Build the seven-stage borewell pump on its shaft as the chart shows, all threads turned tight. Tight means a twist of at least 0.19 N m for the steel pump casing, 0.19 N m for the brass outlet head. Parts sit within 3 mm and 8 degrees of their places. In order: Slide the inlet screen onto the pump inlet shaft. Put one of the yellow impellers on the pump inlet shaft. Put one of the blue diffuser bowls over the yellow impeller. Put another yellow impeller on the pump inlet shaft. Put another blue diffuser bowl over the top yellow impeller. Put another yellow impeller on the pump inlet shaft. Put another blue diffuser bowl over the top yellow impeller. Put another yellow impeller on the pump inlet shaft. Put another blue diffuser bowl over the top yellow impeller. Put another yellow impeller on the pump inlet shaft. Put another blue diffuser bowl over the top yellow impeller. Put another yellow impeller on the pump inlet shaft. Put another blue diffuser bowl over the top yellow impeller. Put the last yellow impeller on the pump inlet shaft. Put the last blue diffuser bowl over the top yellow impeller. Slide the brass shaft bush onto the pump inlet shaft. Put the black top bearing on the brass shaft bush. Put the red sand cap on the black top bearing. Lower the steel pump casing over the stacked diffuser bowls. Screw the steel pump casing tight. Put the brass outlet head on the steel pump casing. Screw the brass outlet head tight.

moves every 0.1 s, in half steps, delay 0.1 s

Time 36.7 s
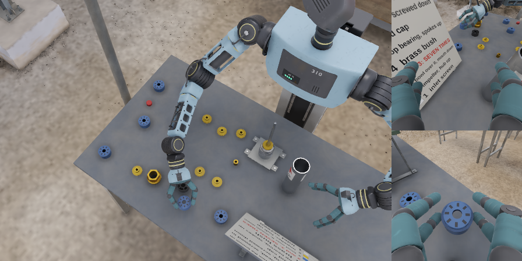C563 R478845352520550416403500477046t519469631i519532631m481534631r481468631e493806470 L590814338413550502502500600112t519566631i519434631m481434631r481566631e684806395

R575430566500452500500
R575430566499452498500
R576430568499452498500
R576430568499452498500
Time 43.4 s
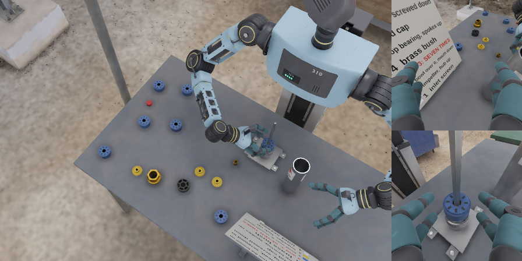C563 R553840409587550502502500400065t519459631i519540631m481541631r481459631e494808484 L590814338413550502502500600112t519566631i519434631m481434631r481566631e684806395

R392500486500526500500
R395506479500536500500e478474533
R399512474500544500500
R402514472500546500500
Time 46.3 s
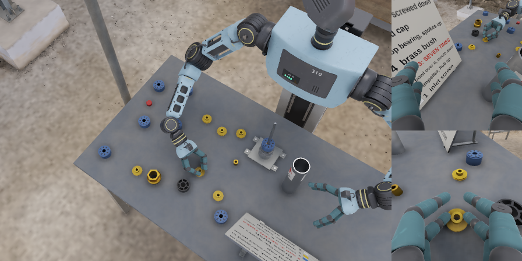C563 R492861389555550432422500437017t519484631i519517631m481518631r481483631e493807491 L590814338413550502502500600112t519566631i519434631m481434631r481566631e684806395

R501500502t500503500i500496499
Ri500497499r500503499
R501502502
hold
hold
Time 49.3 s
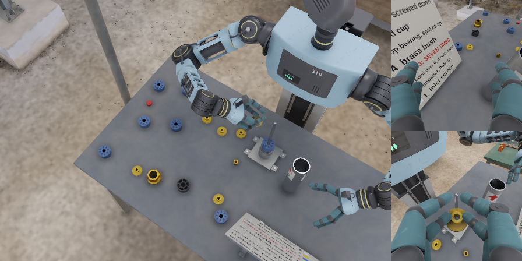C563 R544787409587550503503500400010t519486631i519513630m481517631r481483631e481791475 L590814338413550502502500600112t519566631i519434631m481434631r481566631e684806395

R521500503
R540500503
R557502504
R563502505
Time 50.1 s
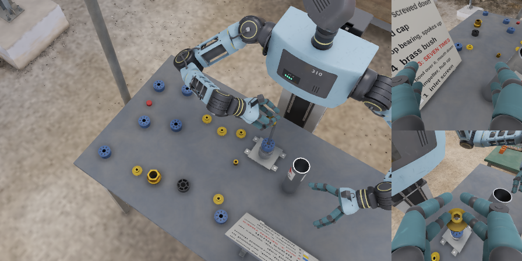C563 R558788409586550502503500400010t519486631i519513630m481517631r481483631e483793471 L590814338413550502502500600112t519566631i519434631m481434631r481566631e684806395

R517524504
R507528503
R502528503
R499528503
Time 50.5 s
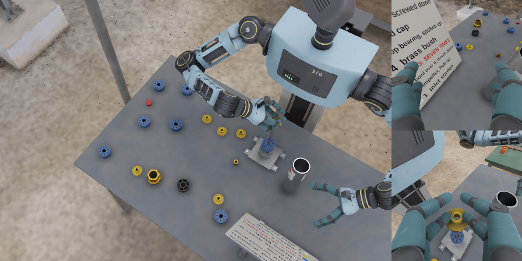C563 R562791409586550502503500400010t519486631i519513630m481517631r481483631e484795471 L590814338413550502502500600112t519566631i519434631m481434631r481566631e684806395

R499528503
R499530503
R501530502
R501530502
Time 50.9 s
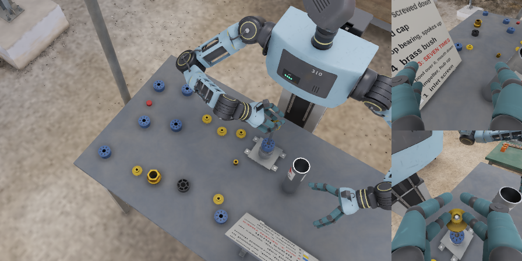C563 R562796409587550502502500400010t519486631i519513630m481517631r481483631e485797473 L590814338413550502502500600112t519566631i519434631m481434631r481566631e684806395

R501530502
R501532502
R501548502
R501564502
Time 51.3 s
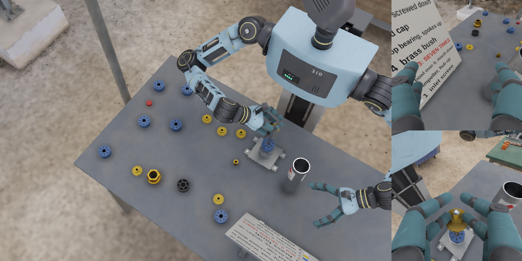C563 R562802409587550502502500400010t519486631i519513630m481516631r481483631e486798475 L590814338413550502502500600112t519566631i519434631m481434631r481566631e684806395

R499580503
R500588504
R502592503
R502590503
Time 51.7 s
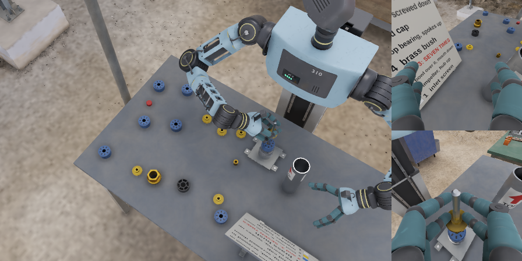C563 R562814409587550502502500400010t519486631i519513630m481516631r481483631e488802479 L590814338413550502502500600112t519566631i519434631m481434631r481566631e684806395

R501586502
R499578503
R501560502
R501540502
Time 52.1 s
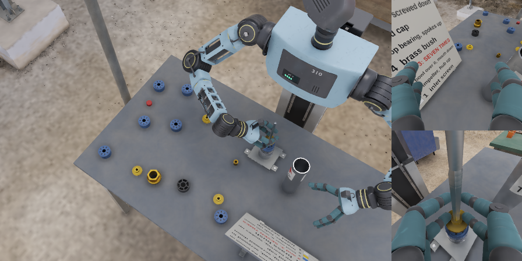C563 R562830409587550502503500400010t519486631i519513630m481516631r481483631e491805481 L590814338413550502502500600112t519566631i519434631m481434631r481566631e684806395

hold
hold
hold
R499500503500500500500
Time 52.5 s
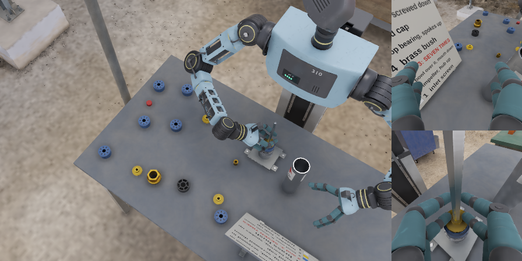C563 R562835409587550502502500400010t519486631i519513630m481516631r481483631e492806482 L590814338413550502502500600112t519566631i519434631m481434631r481566631e684806395

Rt500491501i500509502m500506501r500494501
Rt500476502i500525503m500522502r500479502
Rt500466501i500535501m500532501r500468501
R501500502t500472499i500531499m500530499r500471499
Rm500519498r500481498
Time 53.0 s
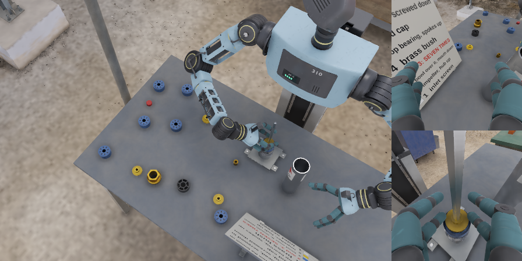C563 R562835409587550502502500400048t519467633i519531633m481531633r481469633e492806482 L590814338413550502502500600112t519566631i519434631m481434631r481566631e684806395

hold
hold
Rt500499500i500501500r500499500
R492498503
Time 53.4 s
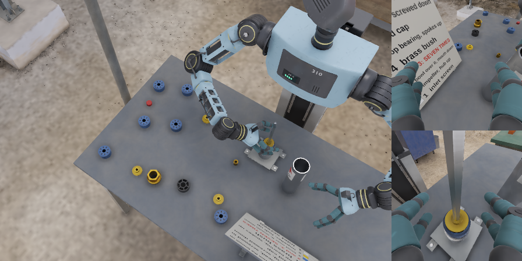C563 R562835409587550502502500400083t519450631i519550631m481550631r481450631e492807482 L590814338413550502502500600112t519566631i519434631m481434631r481566631e684806395

R482496502
R456492502
R431490496500502500500
R413490479500508500500
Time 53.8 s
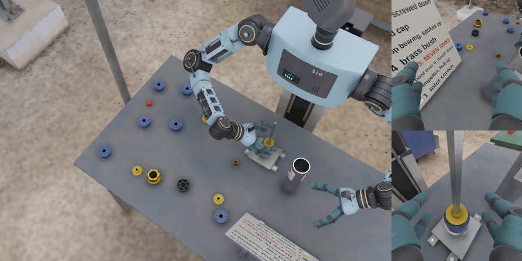C563 R559834409587550502502500400084t519450631i519550631m481550631r481450631e491806482 L590814338413550502502500600112t519566631i519434631m481434631r481566631e684806395

R415492455500518500500
R434496426500530500500
R458502403500540500500e502500470
R475506393500546500500
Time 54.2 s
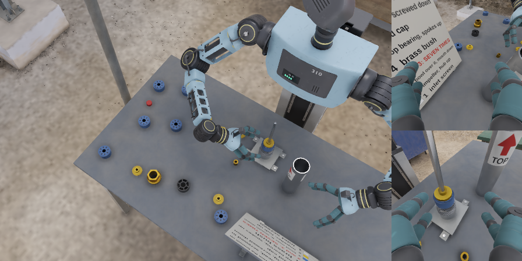C563 R544833400586550492490500400084t519450631i519550631m481550631r481450631e489803482 L590814338413550502502500600112t519566631i519434631m481434631r481566631e684806395

R479508388498550501500
R476510390498550501500
R469514394498550501500
R459518398498550501500
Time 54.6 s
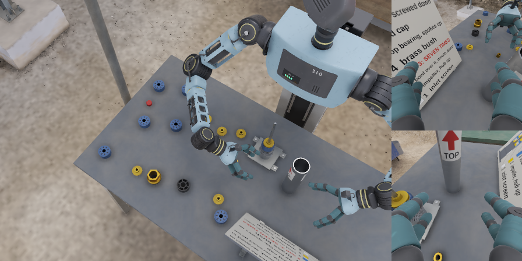C563 R539835380581550469464500407084t519450631i519550631m481550631r481450631e491805475 L590814338413550502502500600112t519566631i519434631m481434631r481566631e684806395

R451522403498552501500
R440526408498552501500
R433530412498552501500
R425534415498550501500
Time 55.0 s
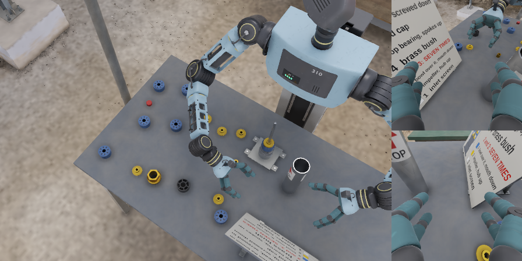C563 R530839363568550447438500421084t519450631i519550631m481550631r481450631e494806470 L590814338413550502502500600112t519566631i519434631m481434631r481566631e684806395

R423536419498550501500
R422538421499548503500e515502460
R431542428501544502500e518500458
R453548444499532503500e521504458
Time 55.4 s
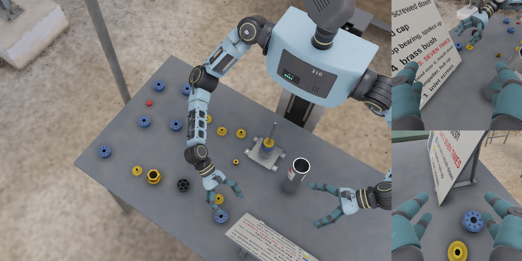C563 R516845348551550430419500441084t519450631i519550631m481550631r481450631e497808463 L590814338413550502502500600112t519566631i519434631m481434631r481566631e684806395

R478548462498520501500
R494536480
hold
hold
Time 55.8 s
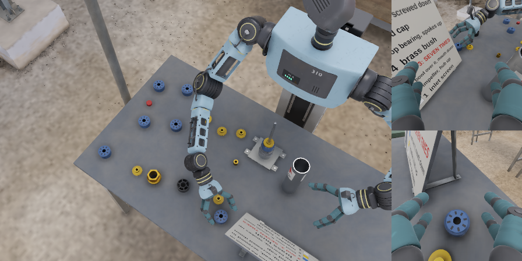C563 R512853341543550424413500451084t519450631i519550631m481550631r481450631e501809457 L590814338413550502502500600112t519566631i519434631m481434631r481566631e684806395

hold
hold
R501520502t500506500i500494500m500494500r500507500
R501540502t500512500i500488500m500488500r500513500
R501548502t500512500i500488500m500488500
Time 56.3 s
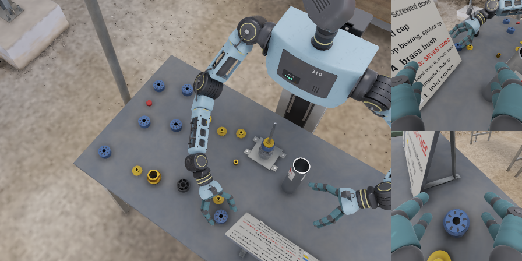C563 R512854341542550424413499451082t519451631i519549631m481549631r481451631e501809457 L590814338413550502502500600112t519566631i519434631m481434631r481566631e684806395

R501542502t500512500i500488500m500488500r500512500
R501526502t500507500i500493500m500493500r500506500
Rt500503500i500496500r500504500
Rt500504500i500496500m500496500r500504500
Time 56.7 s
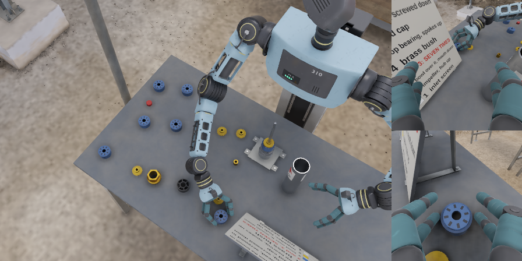C563 R512861341542550424413500451055t519465631i519536631m481536631r481464631e505810454 L590814338413550502502500600112t519566631i519434631m481434631r481566631e684806395

R499498503t500502500i500498500m500498500r500502500
R499490503t500503500i500496500m500496500r500504500
R499480503i500498500m500498500r500502500
R500462504t500502500i500497500m500496500r500504500
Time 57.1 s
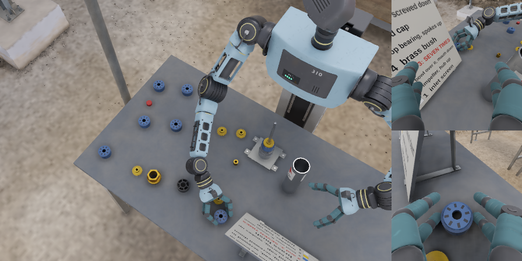C563 R512861341542550424413500451048t519468631i519533631m481533631r481467631e505810454 L590814338413550502502500600112t519566631i519434631m481434631r481566631e684806395

R504446510500498500500
R512428530502488499500
R524418553502476499500m500498500r500502500
R534412576500466500500m500497500
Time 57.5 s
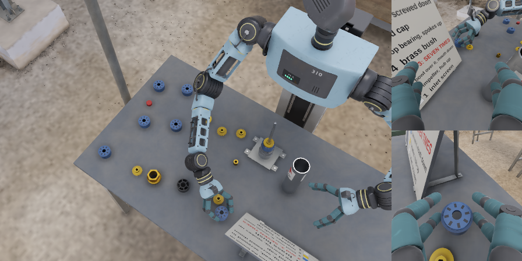C563 R513851343544550426414500449045t519469631i519531631m481533631r481468631e501809458 L590814338413550502502500600112t519566631i519434631m481434631r481566631e684806395

R539410589500458500500r500503500e453476556
R543408594499456498500m500496500e455472552
R544408595499454498500r500504500
R544408595499454498500m500496499r500504499
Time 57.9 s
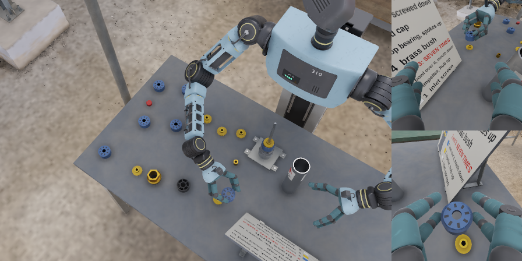C563 R519838356558551436426500433045t519469631i519531631m481533631r481467631e493805468 L590814338413550502502500600112t519566631i519434631m481434631r481566631e684806395

R544408595499452498500m500495499r500505499
R545406594501454497500
R545406594502454499500r500505499
R545406594502454499500m500495499r500506499
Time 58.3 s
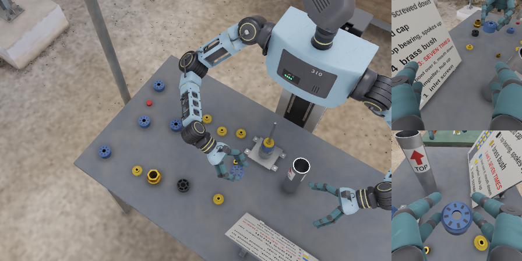C563 R527822372572550453446499416045t519470631i519531631m481532631r481468631e487801475 L590814338413550502502500600112t519566631i519434631m481434631r481566631e684806395

R544406595499452498500
R544408595501452497500m500494499
R543406594501454497500r500506499
R544408593502454499500r500507499
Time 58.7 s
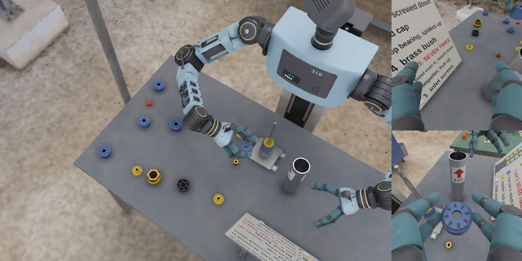C563 R536805391583551476473500404045t519470631i519531631m481532631r481468631e483796478 L590814338413550502502500600112t519566631i519434631m481434631r481566631e684806395

R542410589499456498500m500493499
R537424578499462498500e488476489
R530440562501470497500r500508499
R517464539502480499500m500492499
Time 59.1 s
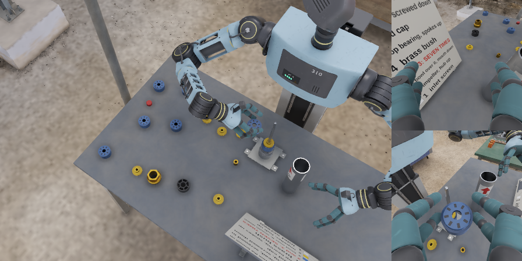C563 R543790406586551496496500400045t519470631i519531631m481532631r481468631e481792478 L590814338413550502502500600112t519566631i519434631m481434631r481566631e684806395

R509482518
Rr500508499
Rr500509499
Rm500491499
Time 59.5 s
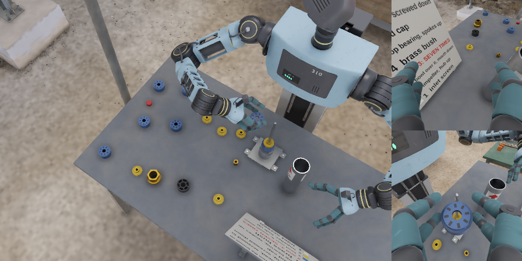C563 R544787409586551502502500400045t519470631i519531631m481532631r481468631e480790476 L590814338413550502502500600112t519566631i519434631m481434631r481566631e684806395

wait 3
R501498502m500490499r500510499
hold
hold
Rr500510498
R512500504m500490498r500511498
R531500504m500489498
R550500504499500498500
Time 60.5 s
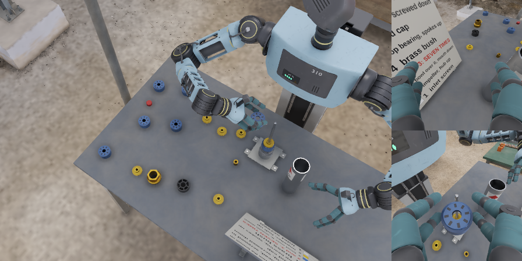C563 R545787409586550502502500400045t519470631i519531631m481532631r481468631e480790476 L590814338413550502502500600112t519566631i519434631m481434631r481566631e684806395

R560500505
R564500504
R567500505
R557508504m500488497r500512497
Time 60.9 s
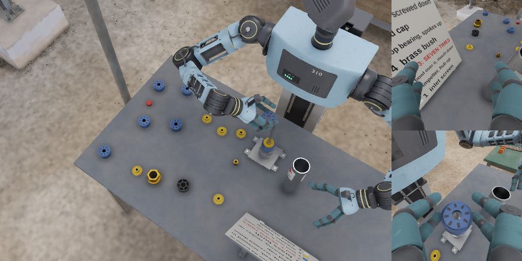C563 R555787409587550502502500400045t519470631i519531631m481532631r481468631e482792473 L590814338413550502502500600112t519566631i519434631m481434631r481566631e684806395

R538524504
R519538504
R507546503
R500550504
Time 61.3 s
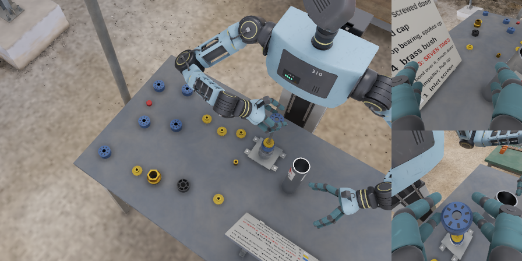C563 R562792409587550502502500400045t519470631i519531631m481531631r481468631e484795471 L590814338413550502502500600112t519566631i519434631m481434631r481566631e684806395

R499556503m500488498r500513497
R499566503m500487498
R499578503
R499588503
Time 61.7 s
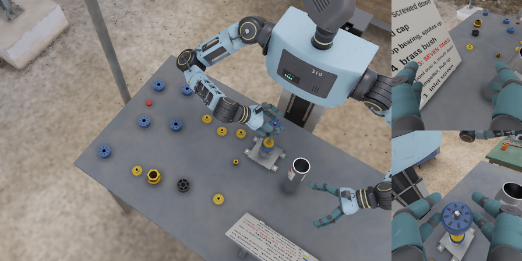C563 R562802409587549502502500400045t519470631i519531631m481532631r481469631e485798475 L590814338413550502502500600112t519566631i519434631m481434631r481566631e684806395

R499592503
R499594503r500513498
R499592503
R499590503m500486498r500514498
